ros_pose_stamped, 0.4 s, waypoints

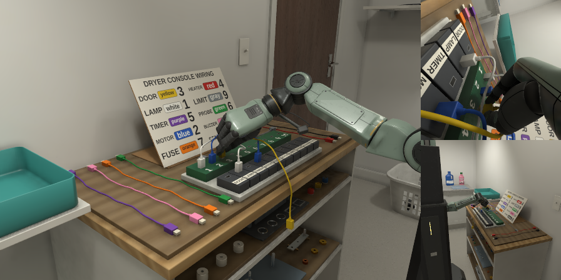R 157 -596 933, 1 -63 -78, 97 -17 16, 0, tips 15 44 147, 22 73 151, 8 54 75, -14 52 68. Base. Camera 884 -50 1267, -73 -60 -32, -63 77 0
pose: {position: {x: 0.1567, y: -0.5956, z: 0.9329}, orientation: {x: 0.739, y: 0.586, z: -0.200, w: 0.264}}
gripper: {position: 0.0003}
thumb: {thumb_x: 0.0148, thumb_y: 0.0441, thumb_z: 0.1475}
index: {index_x: 0.0220, index_y: 0.0731, index_z: 0.1508}
middle: {middle_x: 0.0083, middle_y: 0.0539, middle_z: 0.0751}
ring: {ring_x: -0.0136, ring_y: 0.0521, ring_z: 0.0677}
base: {forward: 0.0000, left: 0.0000, turn_left: 0.000}

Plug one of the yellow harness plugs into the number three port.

pose: {position: {x: 0.1551, y: -0.5969, z: 0.9248}, orientation: {x: 0.740, y: 0.588, z: -0.200, w: 0.259}}
gripper: {position: 0.0000}
thumb: {thumb_x: 0.0238, thumb_y: 0.0751, thumb_z: 0.1343}
index: {index_x: 0.0275, index_y: 0.0375, index_z: 0.1347}
middle: {middle_x: 0.0082, middle_y: 0.0539, middle_z: 0.0751}
ring: {ring_x: -0.0135, ring_y: 0.0521, ring_z: 0.0677}
